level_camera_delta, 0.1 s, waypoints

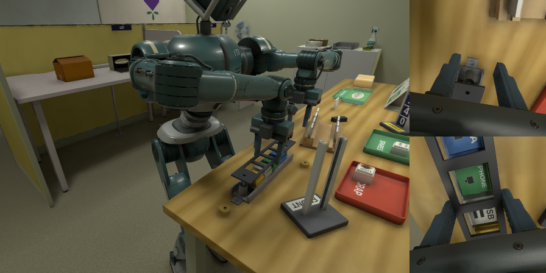R 190 368 600, 0 100 0, 75 0 -66, 59. L 329 320 759, 0 100 0, 75 0 -66, 44. Base. Camera 1266, 0 45 89, 100 0 0

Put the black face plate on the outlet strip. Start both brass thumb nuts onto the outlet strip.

R500506500500499500490 L500500500 B500500500
